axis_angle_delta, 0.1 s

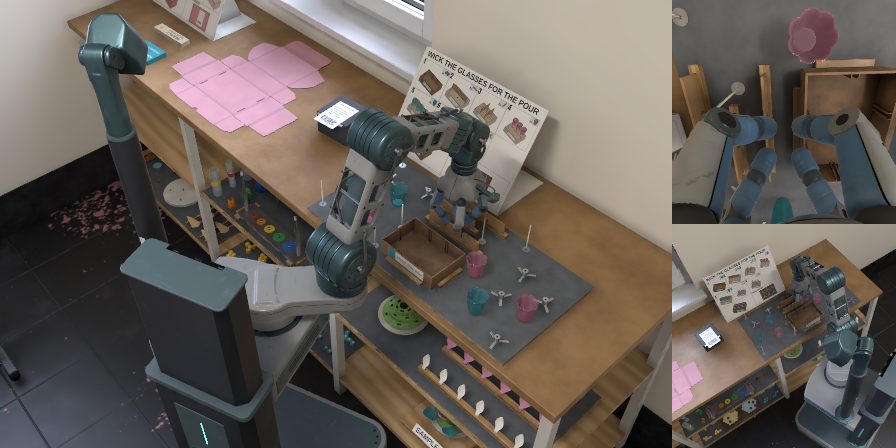R 483 -279 111, -1 2 -100, -37 93 2, 28, tips 0 -23 158, 24 0 158, 0 24 158, -24 0 158. Base. Camera -783 -666 1385, 62 35 -70, 46 -89 -4

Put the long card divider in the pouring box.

position: 1.0 -2.8 -2.1; rotation: -0.66 -0.24 0.71 1.6; gripper: 2.6; thumb: 0.0 0.1 0.0; index: -0.1 0.0 0.0; middle: 0.0 -0.1 0.0; ring: 0.1 0.0 0.0
base: 0.0 0.0 0.0
